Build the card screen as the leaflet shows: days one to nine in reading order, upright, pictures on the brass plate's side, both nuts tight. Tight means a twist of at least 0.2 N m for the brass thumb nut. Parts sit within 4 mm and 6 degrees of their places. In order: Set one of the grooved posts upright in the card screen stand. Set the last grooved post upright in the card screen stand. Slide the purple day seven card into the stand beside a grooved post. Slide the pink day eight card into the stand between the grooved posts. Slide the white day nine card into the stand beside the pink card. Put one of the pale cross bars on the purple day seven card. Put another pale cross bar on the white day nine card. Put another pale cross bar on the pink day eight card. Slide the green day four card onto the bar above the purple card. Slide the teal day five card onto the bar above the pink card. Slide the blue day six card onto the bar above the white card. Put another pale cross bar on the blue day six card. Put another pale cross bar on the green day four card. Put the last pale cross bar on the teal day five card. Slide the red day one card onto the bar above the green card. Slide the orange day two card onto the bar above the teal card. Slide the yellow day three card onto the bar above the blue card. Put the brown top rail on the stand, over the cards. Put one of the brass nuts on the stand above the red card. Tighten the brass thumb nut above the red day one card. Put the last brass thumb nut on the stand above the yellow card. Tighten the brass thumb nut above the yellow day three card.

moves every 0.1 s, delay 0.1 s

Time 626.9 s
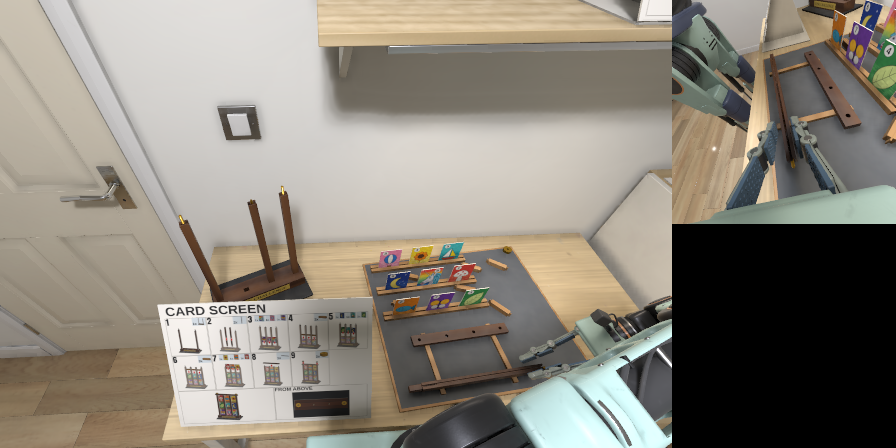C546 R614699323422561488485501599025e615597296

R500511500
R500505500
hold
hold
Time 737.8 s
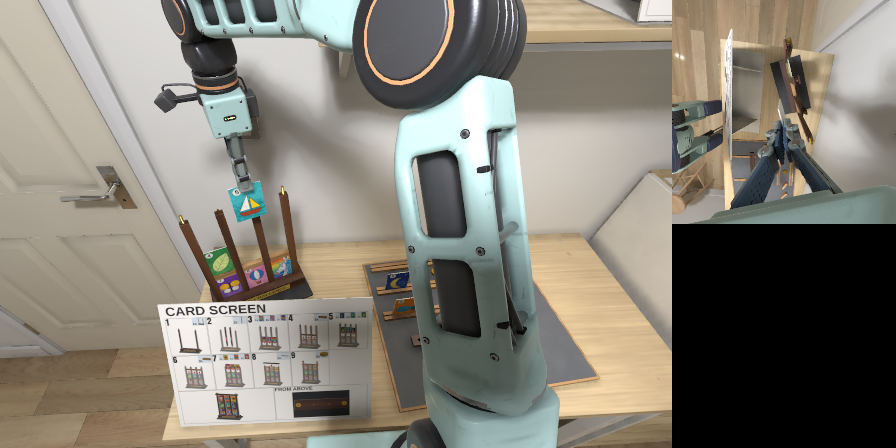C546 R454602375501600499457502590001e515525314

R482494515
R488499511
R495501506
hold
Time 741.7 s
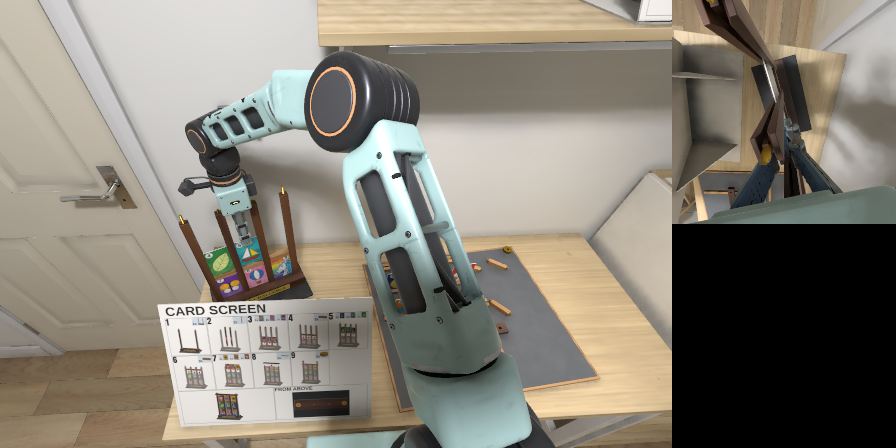C546 R445652381501600500457501590004e506545331

hold
hold
hold
R501488499
R503478494
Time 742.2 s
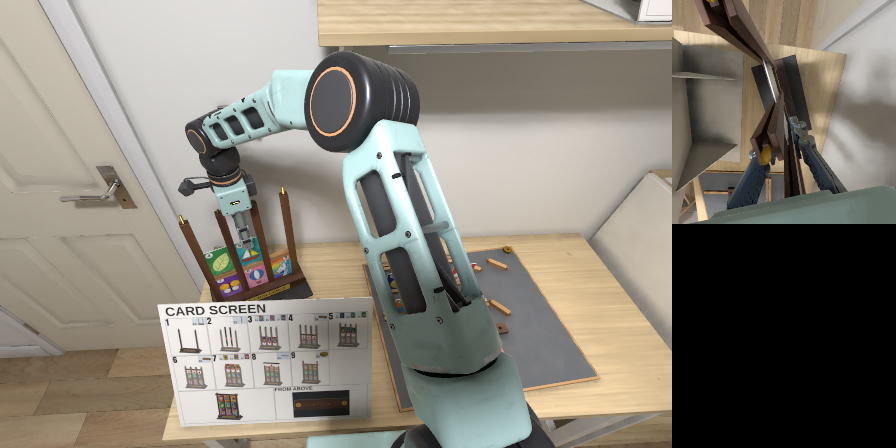C546 R445652381501600500457501590022e506545331

R511479479500501500500
R522489466e521470481
R534499471500502500500
R544508483500504500500
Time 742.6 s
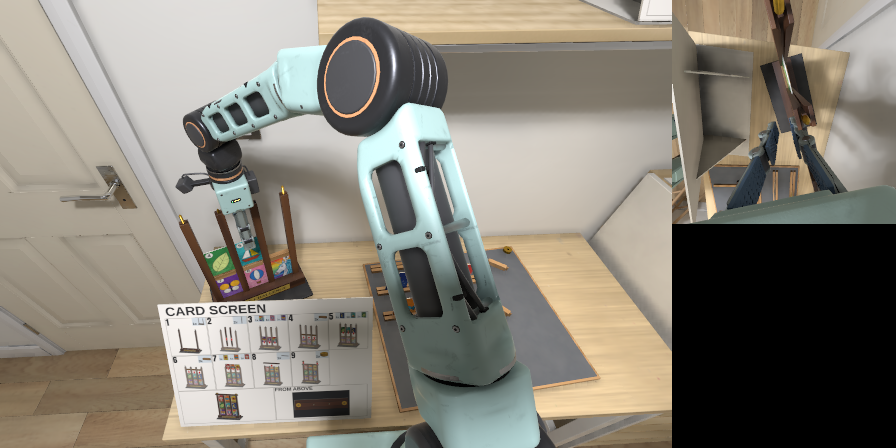C546 R450645373501600500458500591022e511535325

R549514494499505500500
R551516500499505500500
R549516505499504500500
R549517507499504500500e524500503
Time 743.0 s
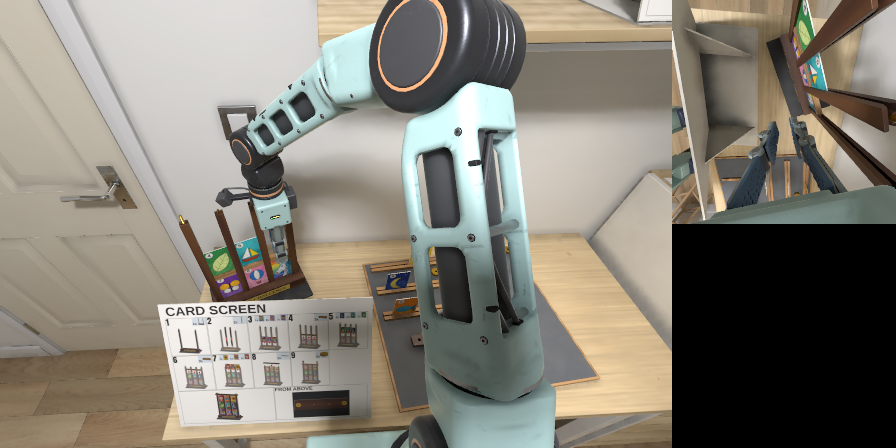C546 R473651369500600500465500594022e524527320

R550517509500505499500e524502504
R550517510500505499500
R549518509500505500500
R549518509500505500500
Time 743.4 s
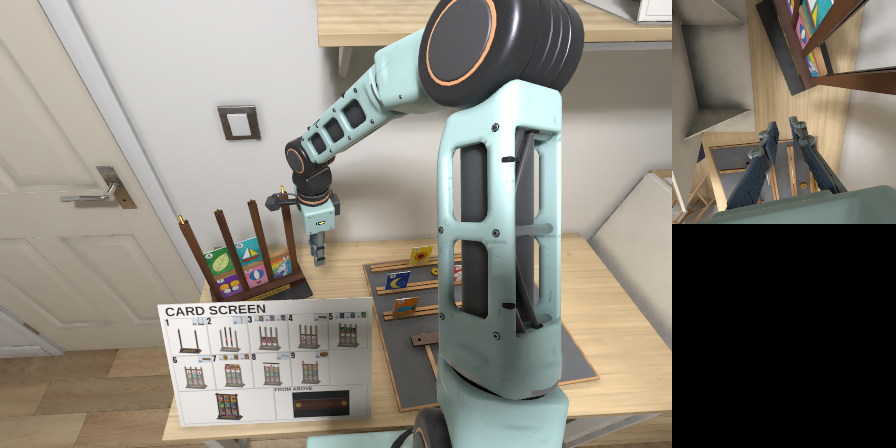C546 R494658373501600500471500596022e534529321

R549517509500504500500
R549517509500504500500
R549518509500505500500e524509505
R548517509500505499500e525511505
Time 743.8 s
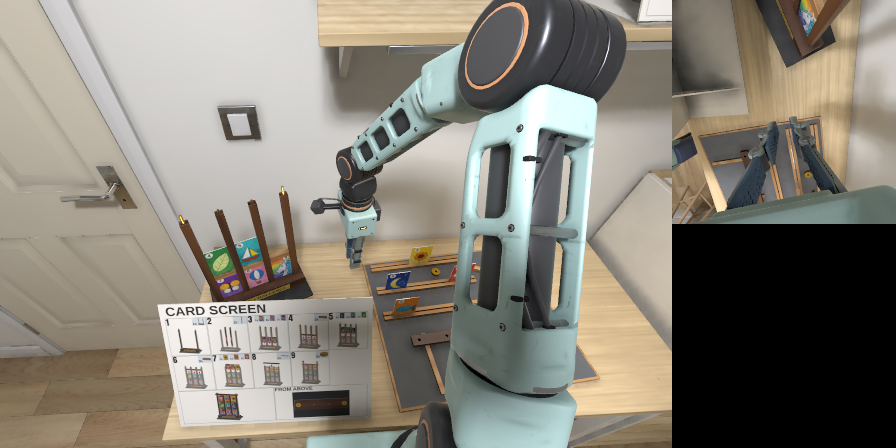C546 R516666376500600499478501598022e544532324

R545516508500504499500
R542515507501504500500
R536513506501503500500
R528509505
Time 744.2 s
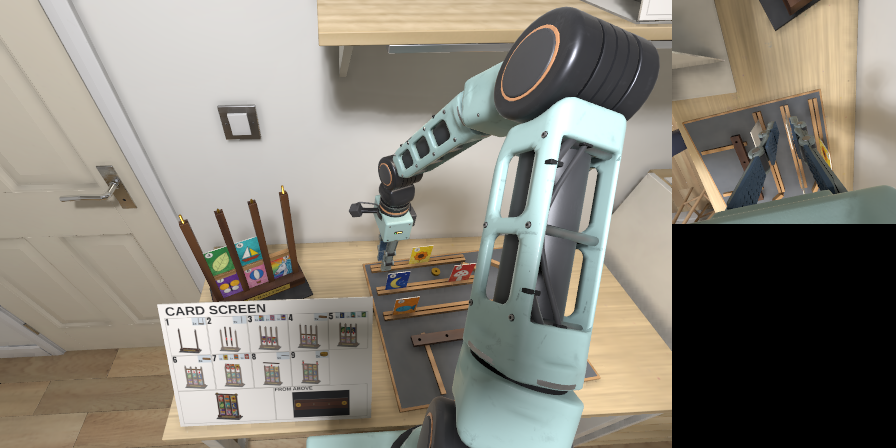C546 R533672379500600500484500599022e552535325

R521507503
R513505502
R507502502
hold
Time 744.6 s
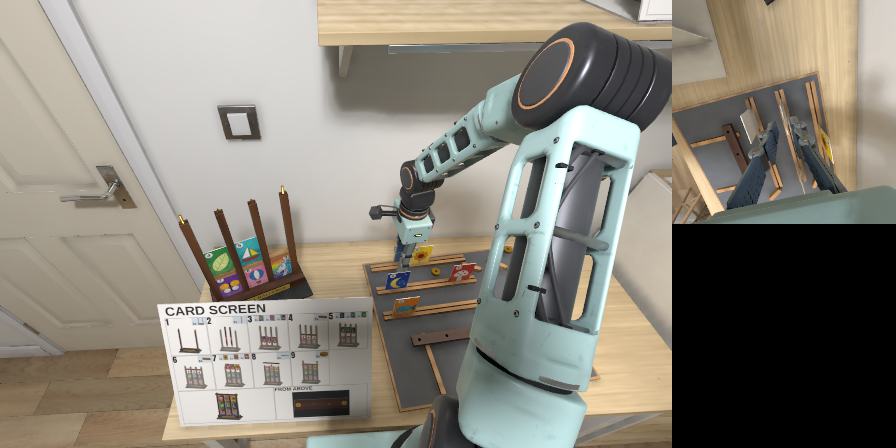C546 R543675381500600500485500599022e557538326

hold
hold
hold
R499509499500501500500
R500518499499501500500
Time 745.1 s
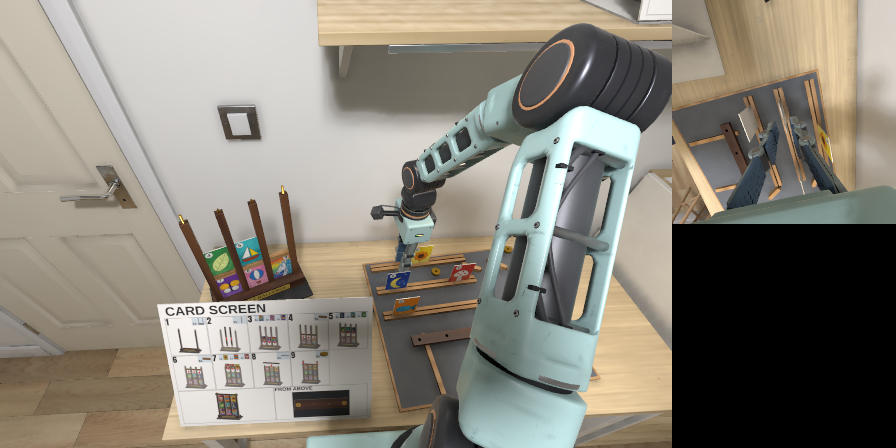C546 R543675381500600500485500599022e557538326

R500522500
R501520500e502513510
R500515499e502510507
R500510500e501506505
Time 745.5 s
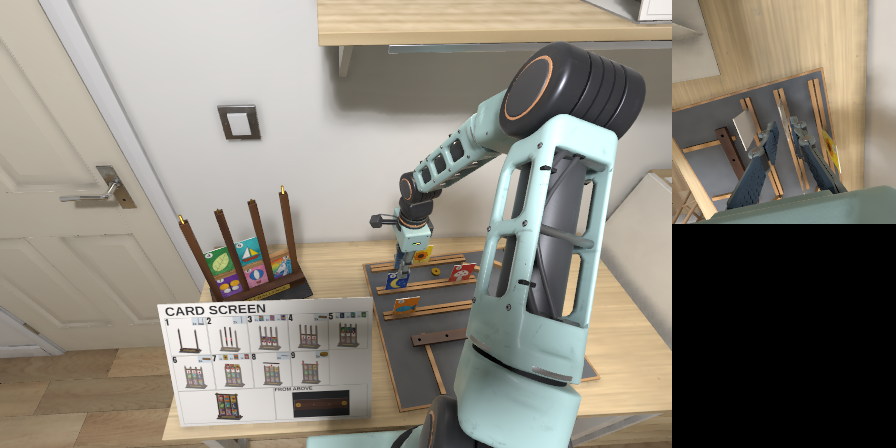C546 R543684381500600499486501599022e557543330

R500505501
hold
hold
hold
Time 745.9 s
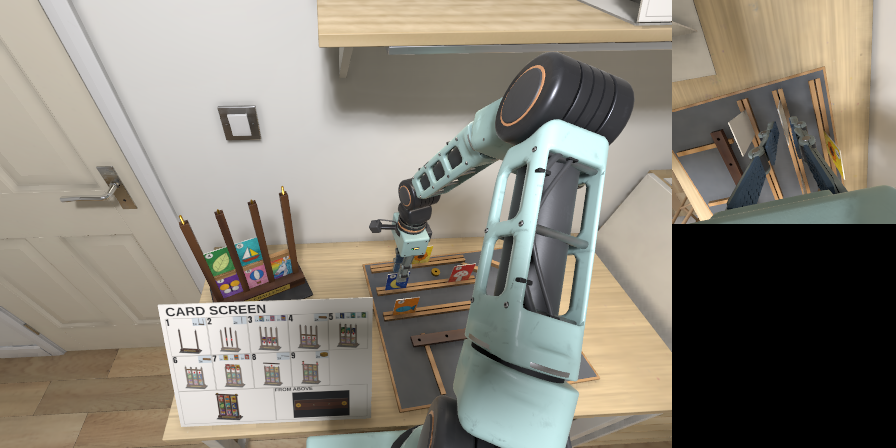C546 R543687381500600499486501599022e557546332

R500500499500500500478
hold
R500500500
hold
hold
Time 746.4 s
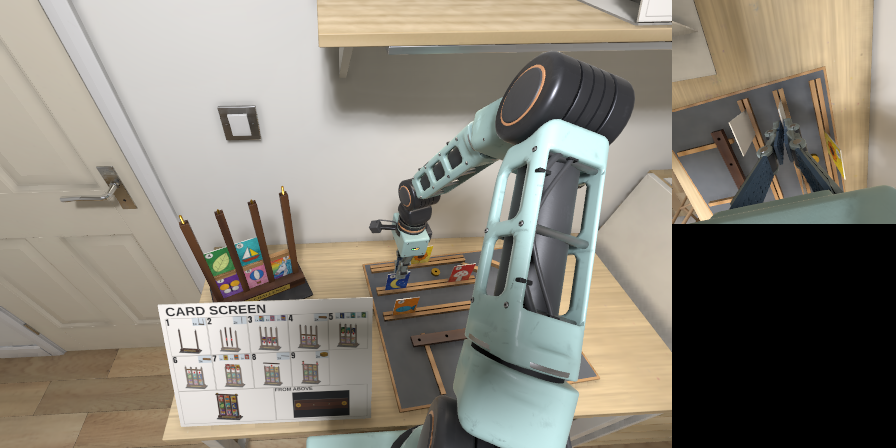C546 R543687381500600499486501599002e557545332

hold
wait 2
R500486500
R498472500
R488461497
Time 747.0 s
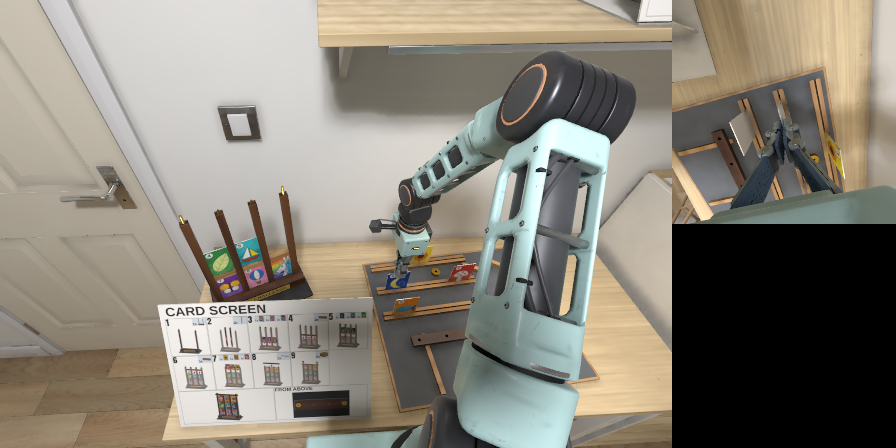C546 R543685381500600499486501599001e557544330

R477459493500499500500
R466460491500497500500e485474480
R460464489499496500500e483479483
R456466488499496500500e481481484
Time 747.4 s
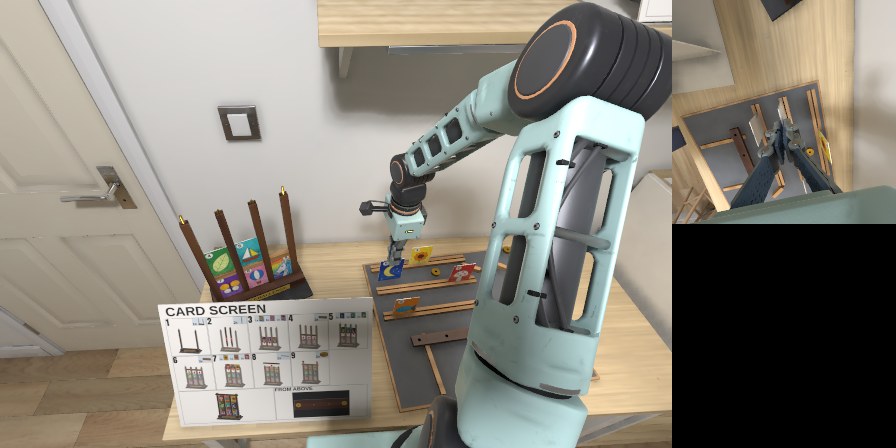C546 R534668378500600500484500599001e552532322

R456468488499496500500
R455468488499495500500
R456469488499495500500
R456469488499495501500
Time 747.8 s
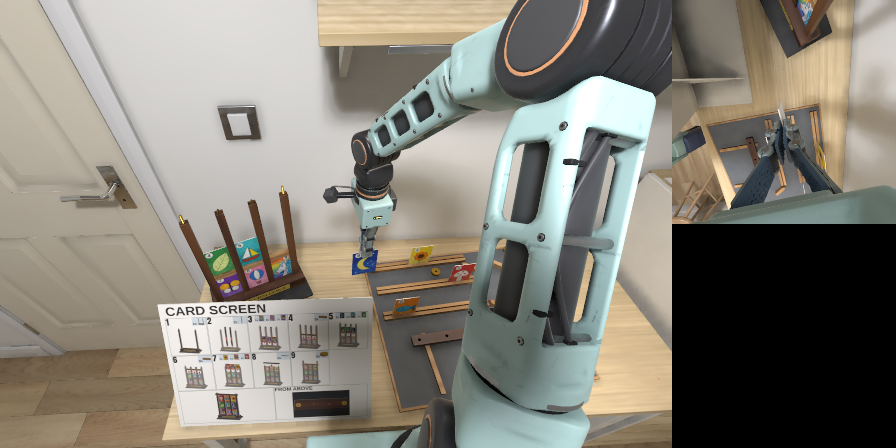C546 R515653373501600500477500597001e543524315

R456468488500496501500
R456468489500496500500e486491488
R455467490500495500500
R457466494499495500500
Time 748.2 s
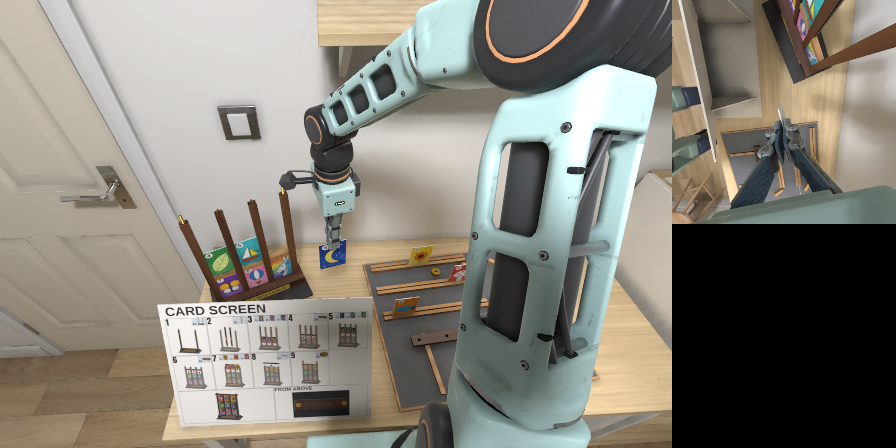C546 R496639368501600500470500596001e536519308

R458464497499496500500
R462462504499496500500
R465460510500495501500
R470459517500495501500
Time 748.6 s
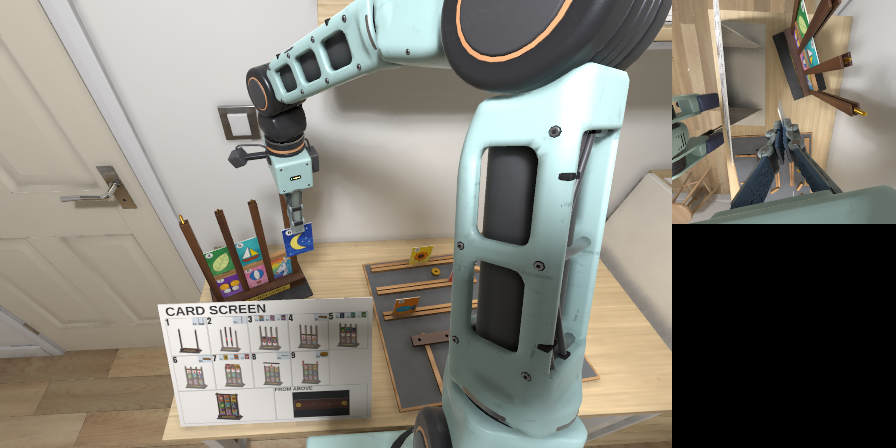C546 R478623367501600499464501593001e529517306

R475460523500496500500e490512517
R479461528500497500500e489516522
R482465530
R487473529
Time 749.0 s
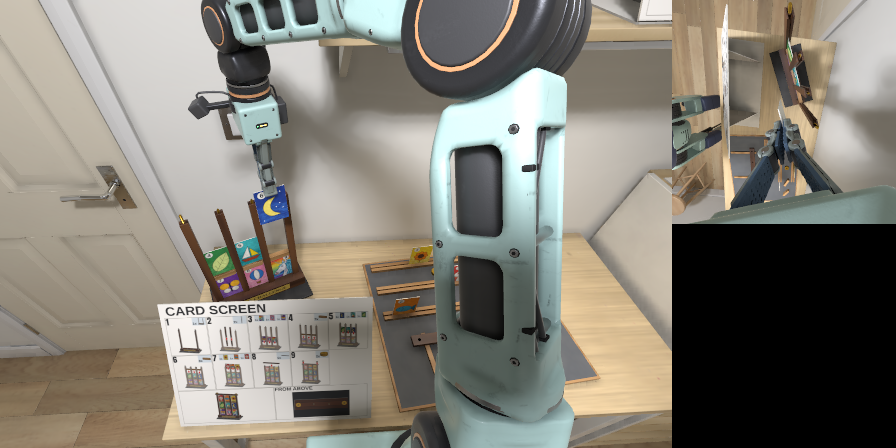C546 R466605376501600499458501591001e524522313

R491480527
R496490521
R499496515
R500499508
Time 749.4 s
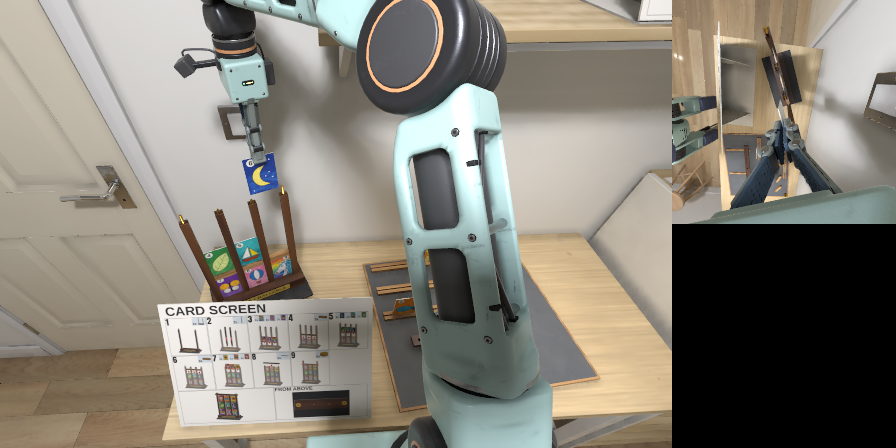C546 R461595387501600499458501591001e518529320

hold
hold
hold
hold
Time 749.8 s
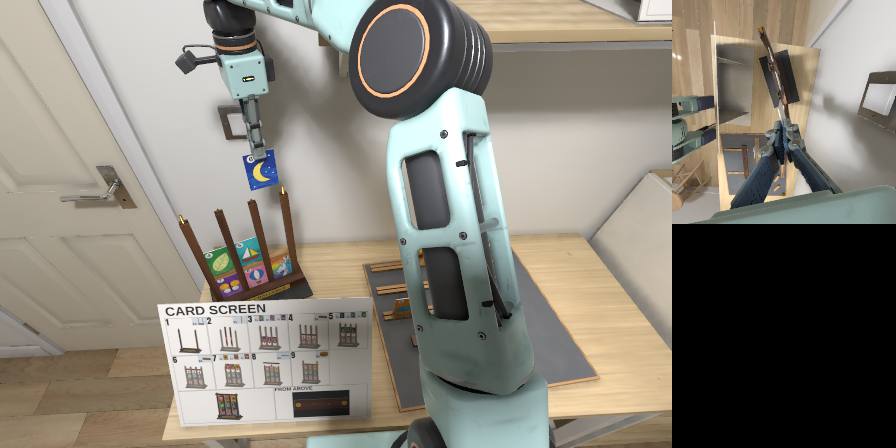C546 R461595389501600500458501591001e517530322

hold
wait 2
Re494497496
Re490495492
Re489495491
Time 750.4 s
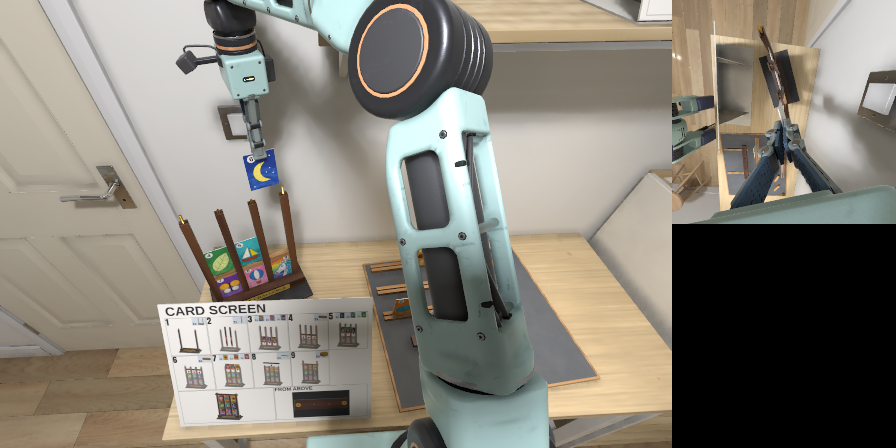C546 R461595389501600499458501591001e515529320

Re489496492
Re489496492
hold
hold
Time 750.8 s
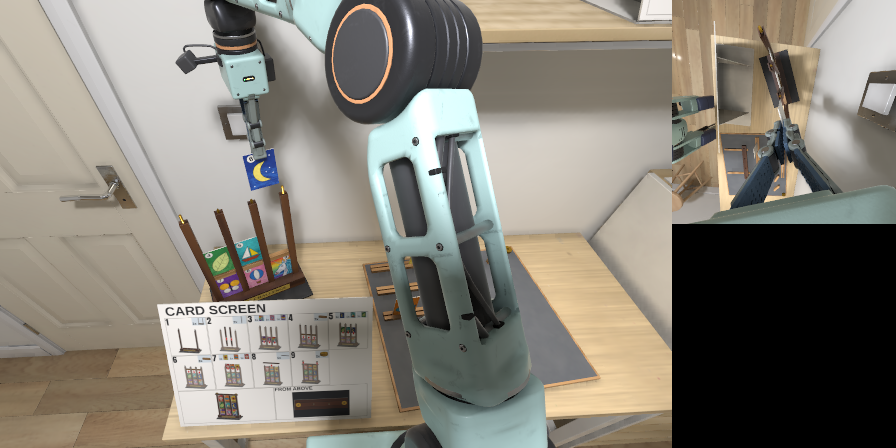C546 R461595389501600499458501591001e511528317

R500504501500499500500
R500508500
R500512500
R501512500
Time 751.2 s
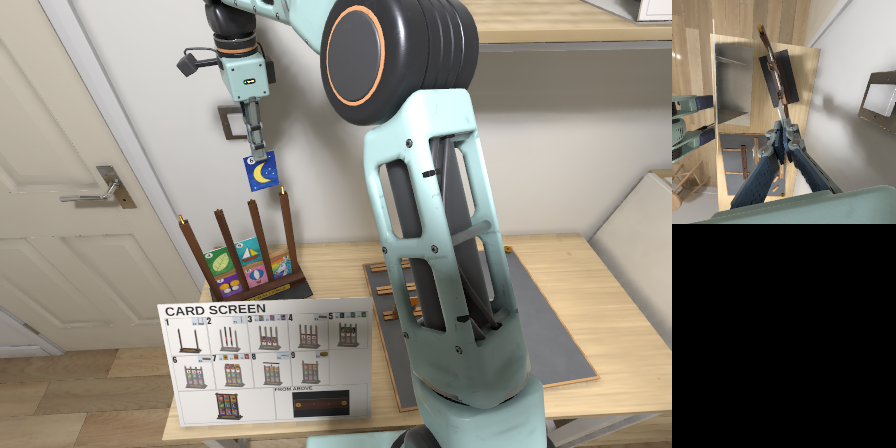C546 R461597389501600499457501590001e511528317

R501513500
R500513499
R500514500
R500513500
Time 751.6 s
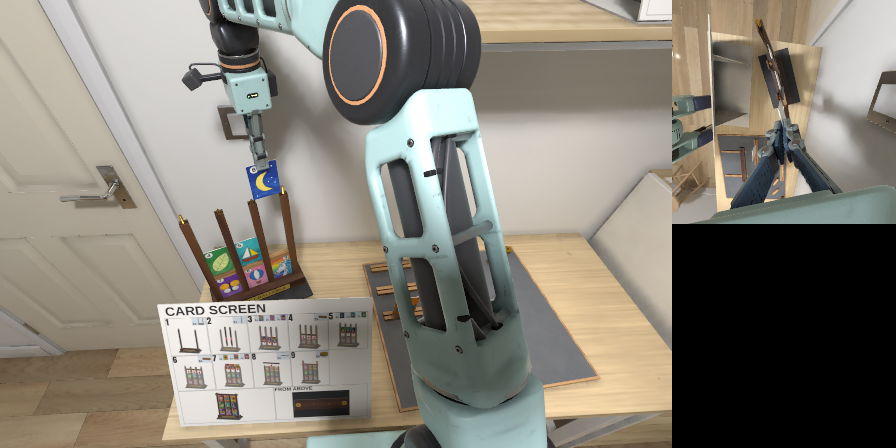C546 R461602389501600499457501590001e511528317

R500508501
hold
hold
hold
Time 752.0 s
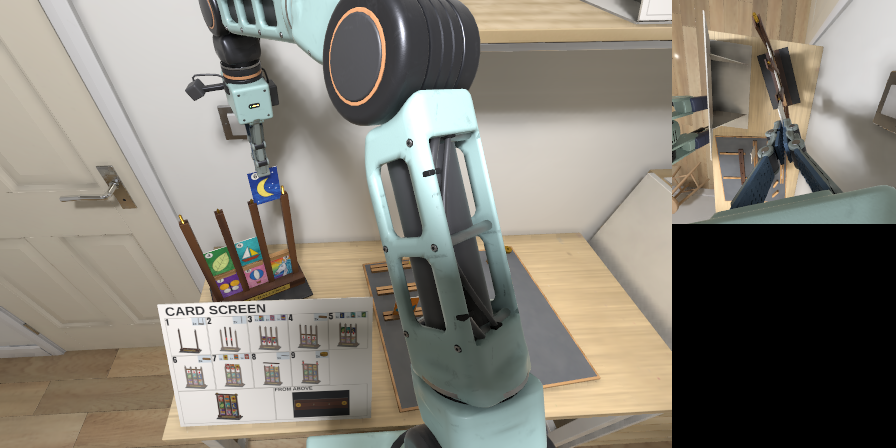C546 R461606389501600499457501590001e511528318

R500512500
R500524500
R500532500
R500534500500500501500
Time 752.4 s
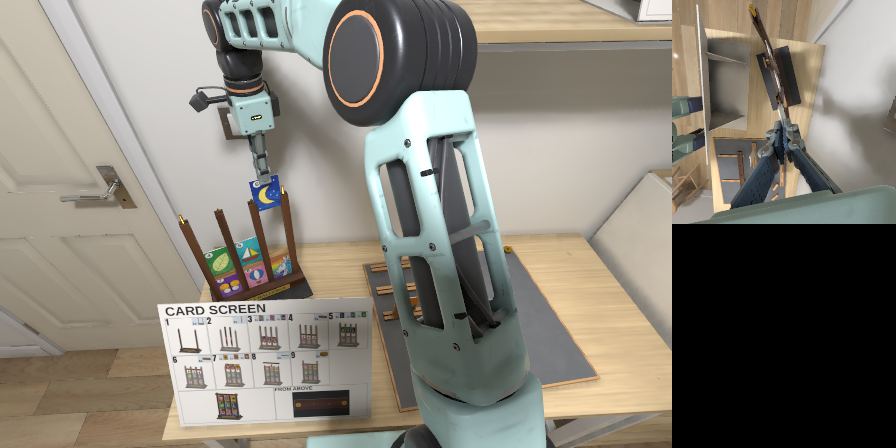C546 R461613389501600499457501590001e511529318

R500536499
R501537500
R500536500
R500535500
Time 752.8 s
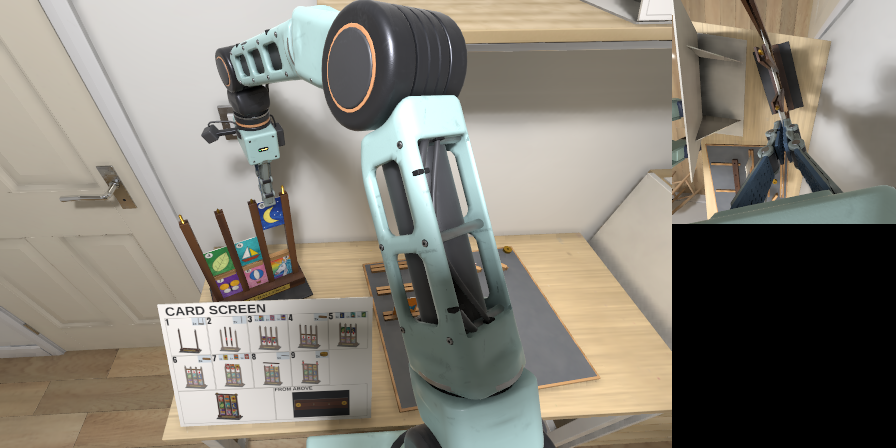C546 R462629389500600499457501590001e511532321

R500536500
R500535500
R500532499
R500527499
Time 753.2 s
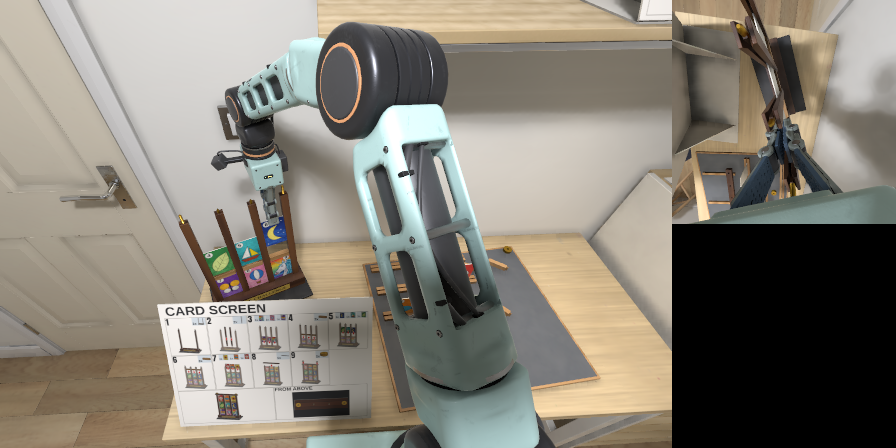C546 R462644389500600499457501590001e509536325

R500520500
R500513500
R500506500
hold
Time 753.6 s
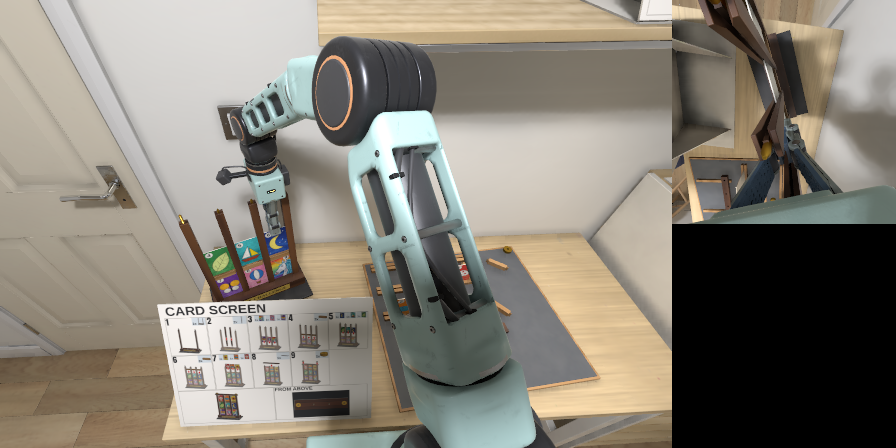C546 R462652389500600499457501590001e508539327

hold
R500500500500500500518
hold
hold
hold
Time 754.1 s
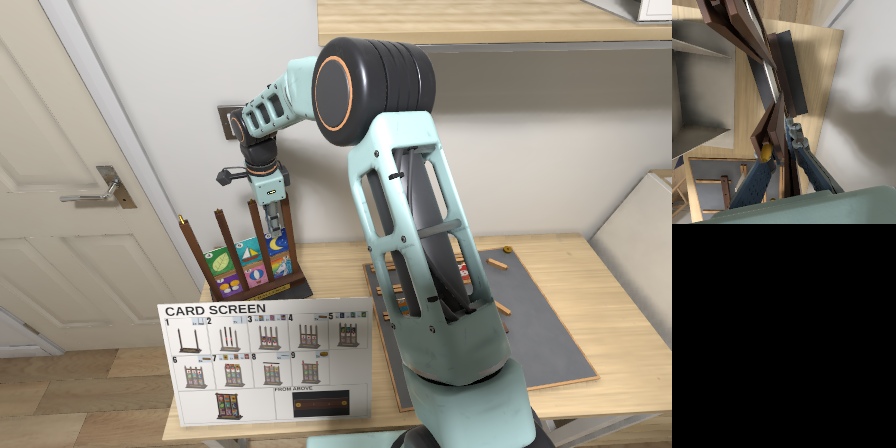C546 R462652389500600499457501590022e508539327

hold
hold
R501488498
R503478493
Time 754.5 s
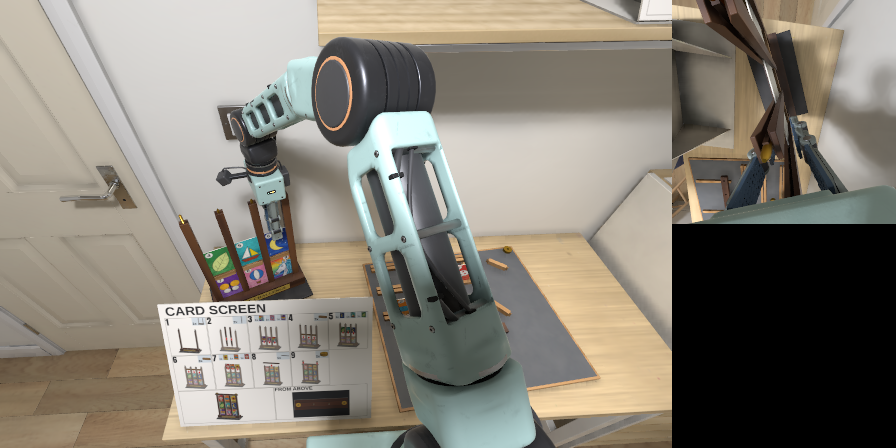C546 R462652388500600499457501590024e508539327

R511480478500502500500e513477483
R522489465500504500500
R535499471500506500500
R545506483499507500500
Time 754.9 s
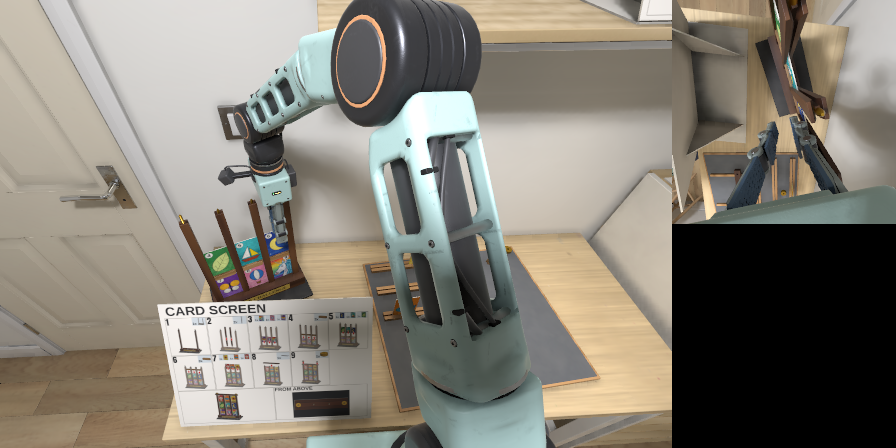C546 R468645378500600500461500592024e513530320

R551512497498508499500
R552514505499508499500
R550513508500508500500
R551514509500508500500
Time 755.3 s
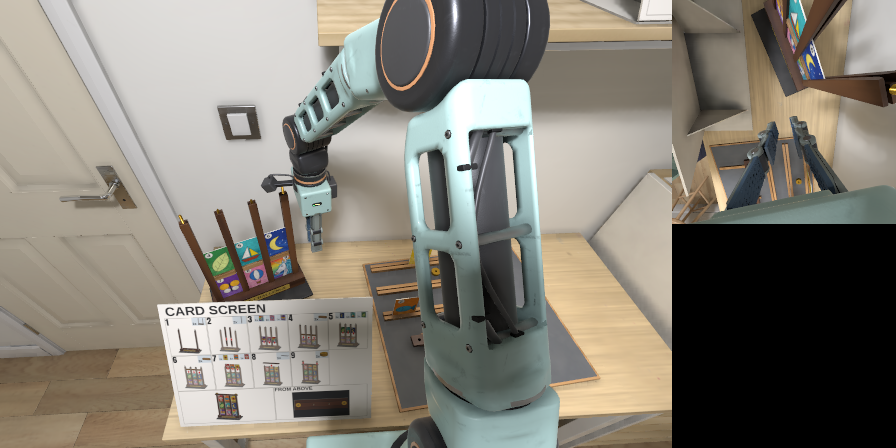C546 R493650378500600499474500596024e523525317

R551514510499508500500e521505508
R550515511499508499500e522506510
R550515513500509499500
R549515513501508500500
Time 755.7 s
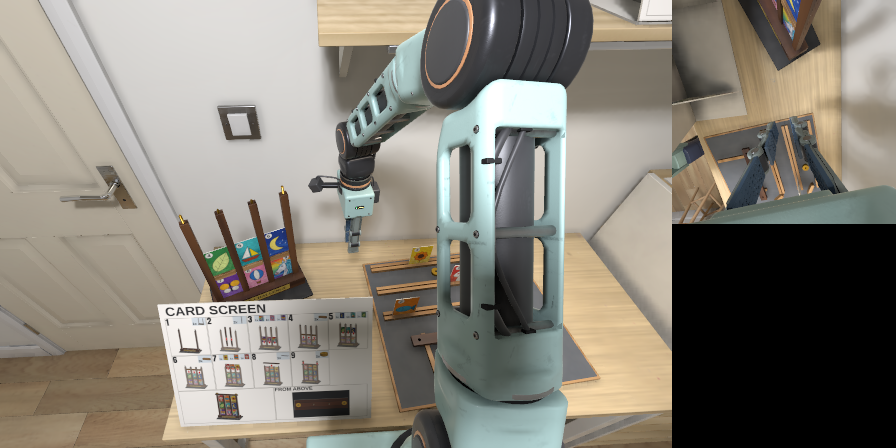C546 R512656382500600499484501599024e530527319

R549514513500508500500
R550514513500508499500
R550515513500508499500
R548515513501508500500
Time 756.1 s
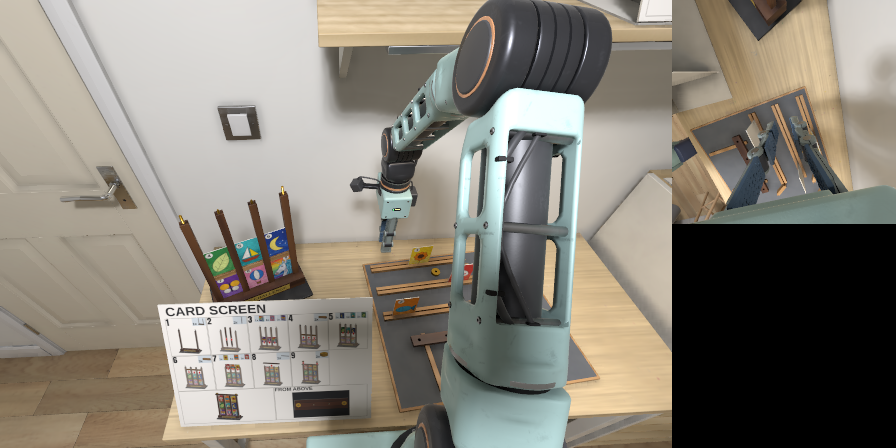C546 R533663387500600498496502600024e539531324

R550516513501509500500
R549515513500509499500e524518510
R549515512500508499500
R549515512501508500500
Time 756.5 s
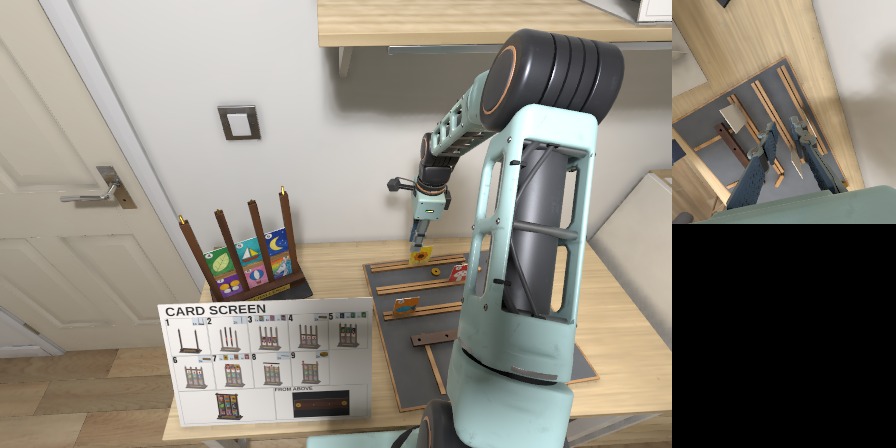C546 R555669393500600498510502600024e549539329

R548515512501508500500
R548516512501508499500
R549517510500508499500
R549518508500508499500
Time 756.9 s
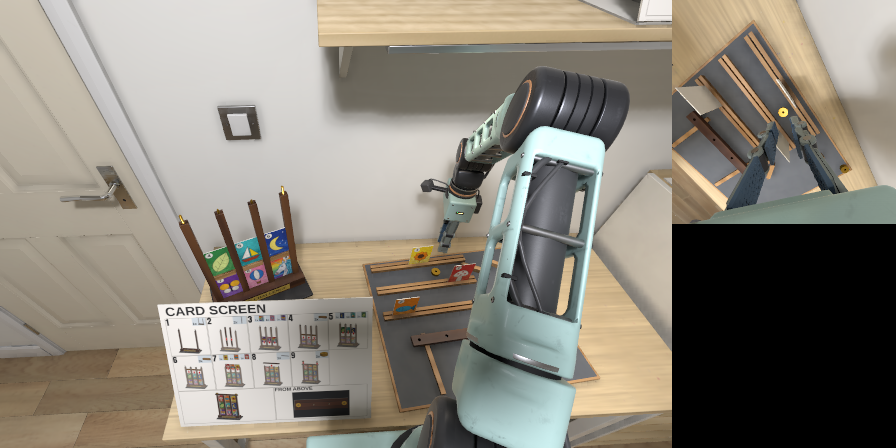C546 R576676398500600498521502598024e559549333

R547518506501508500500
R542517504501507500500
R536515501501505499500
R528513499501504499500
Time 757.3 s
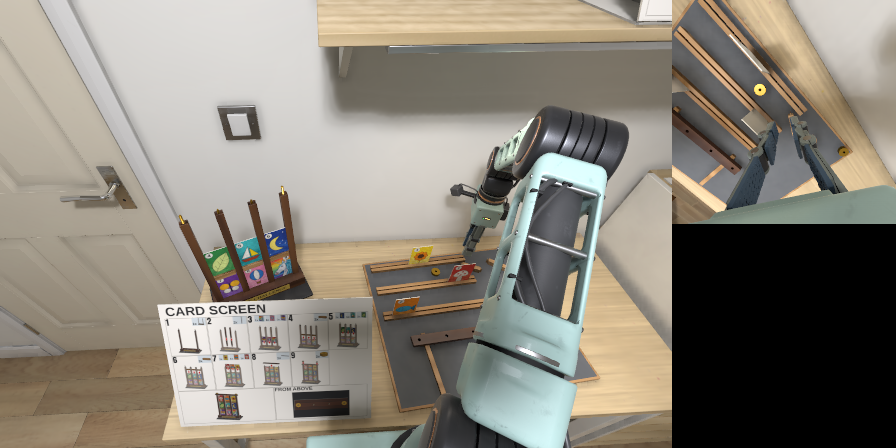C546 R597685400499600498533502594024e570563336

R520509498
R512506498e509507498
R506503500
hold
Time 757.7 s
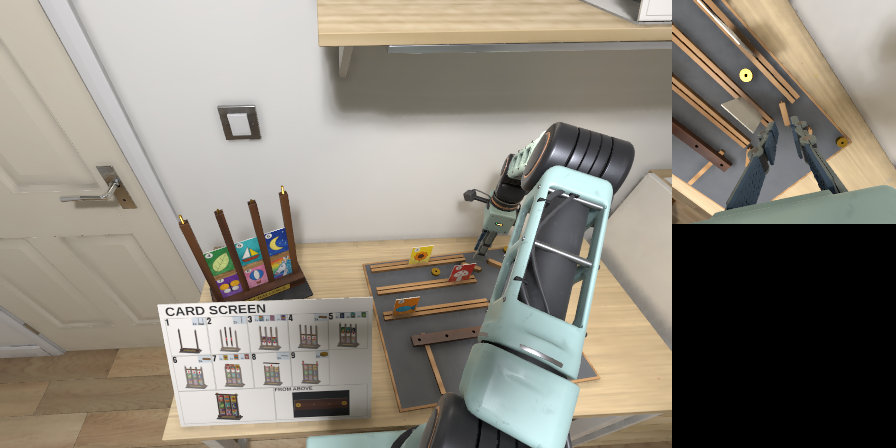C546 R603687400500600499535501594024e573566336

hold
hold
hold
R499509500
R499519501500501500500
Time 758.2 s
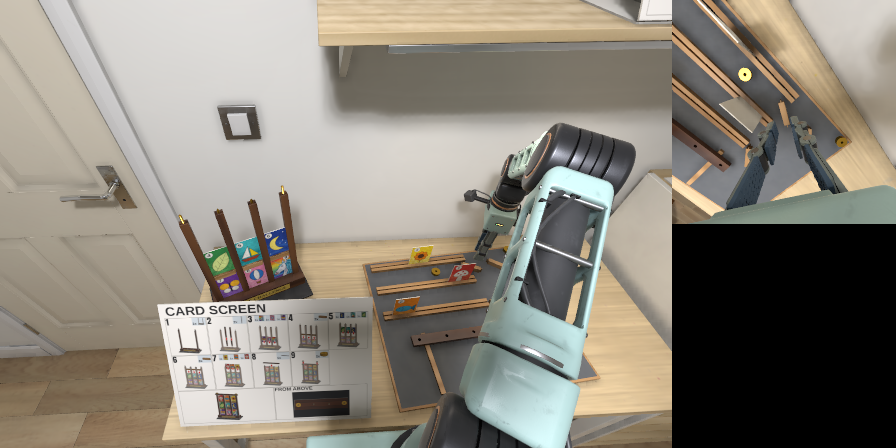C546 R603688400500600499535501594024e574567336

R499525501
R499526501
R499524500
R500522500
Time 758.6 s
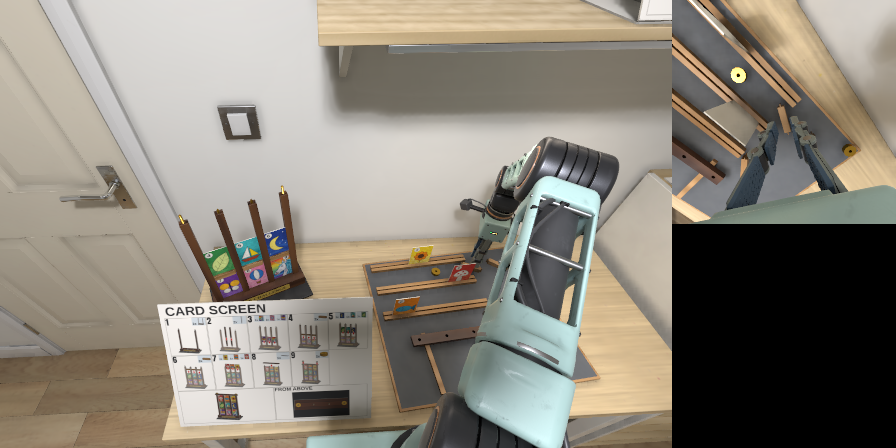C546 R603697400500600499535501594024e574573338

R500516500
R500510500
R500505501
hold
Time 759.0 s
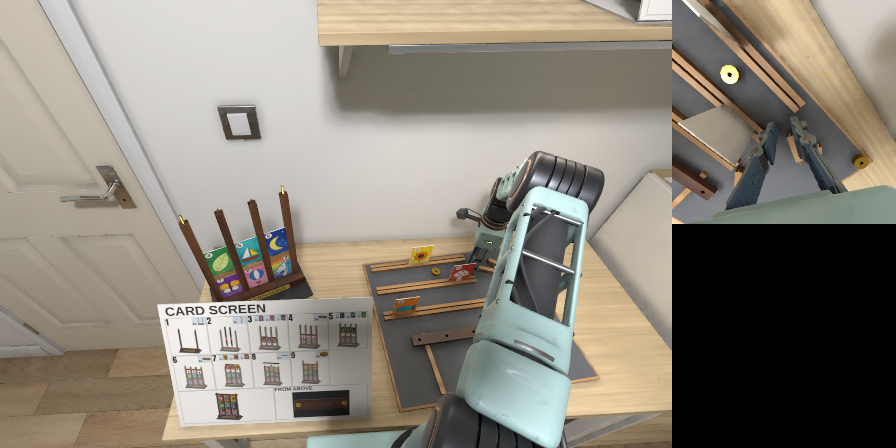C546 R603704400500600499535501594024e574579339

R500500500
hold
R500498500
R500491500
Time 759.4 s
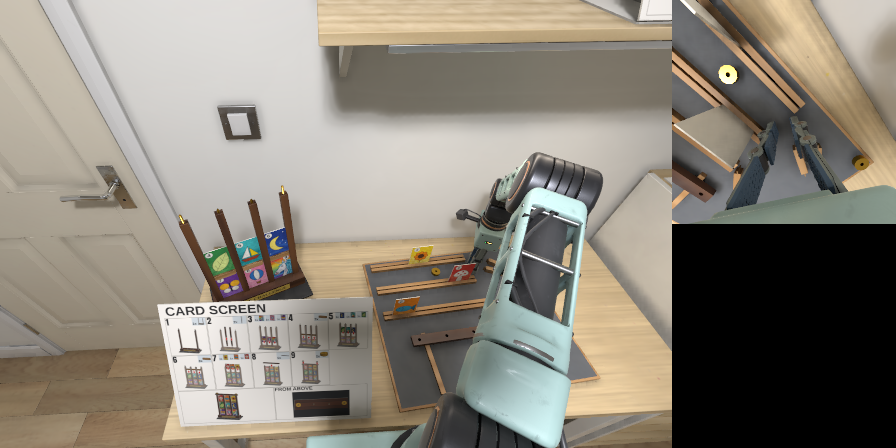C546 R603705400500600499535501594024e574579339

R500482500
R500478500
R500480499500501500500
R500485500
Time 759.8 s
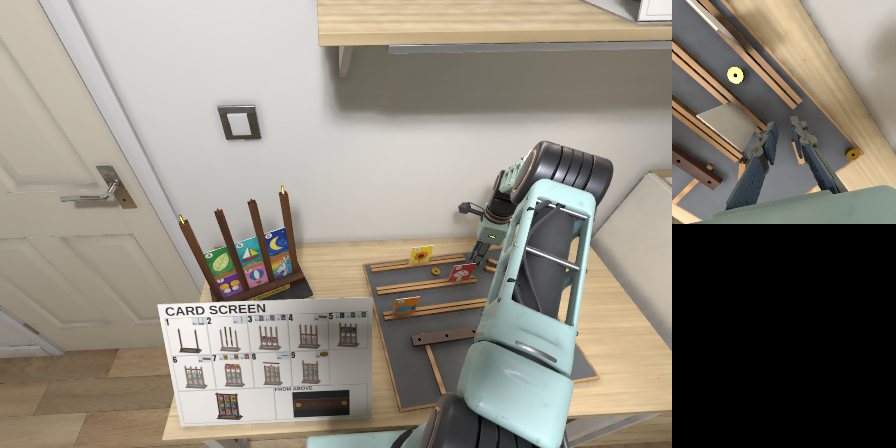C546 R603697400500600499535500593024e574574338

R500489500500500500500
hold
R500498500
hold
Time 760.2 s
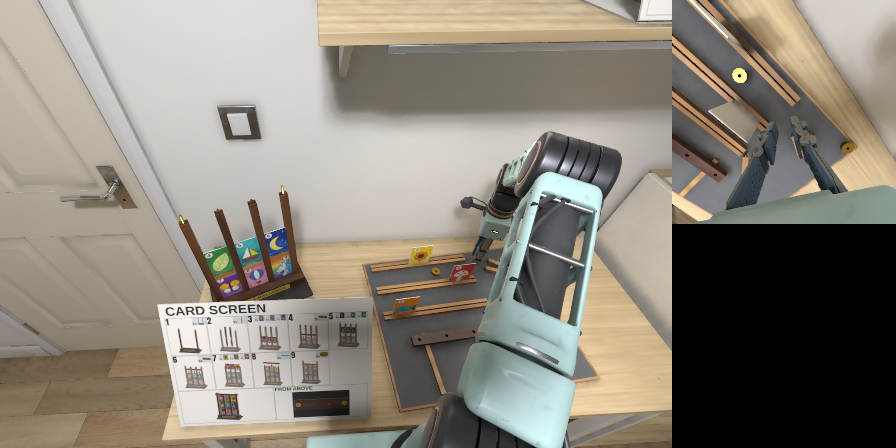C546 R603693400500600500536500593024e573570337

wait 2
R501490500
R502478500
R503468499
R503466498e502479490
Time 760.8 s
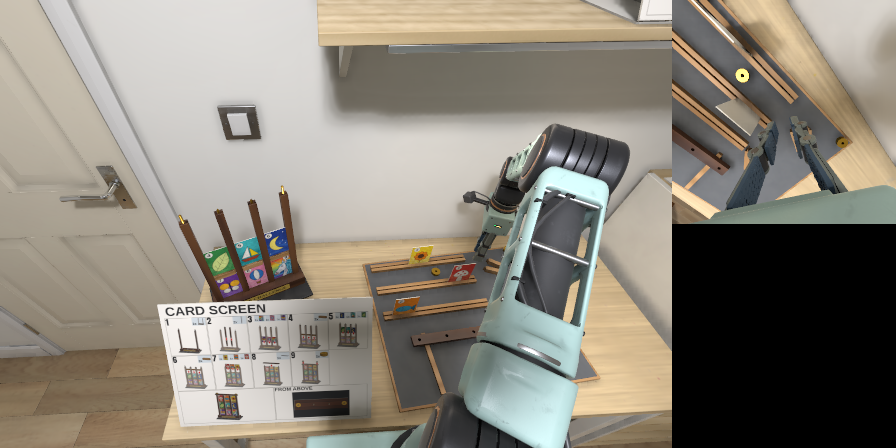C546 R604685400500600500536500593024e573565335

R504468499
R504475498
R503482499
R502488499
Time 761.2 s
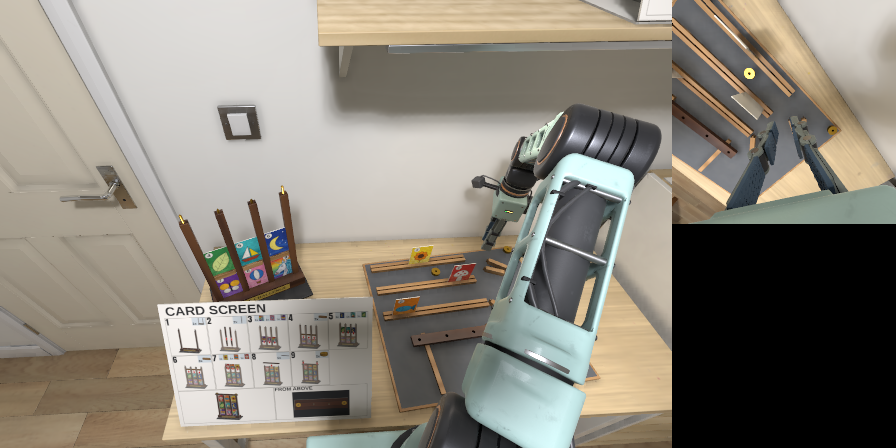C546 R605674400500600500536500593024e573559332

R501494500
hold
hold
hold
hold
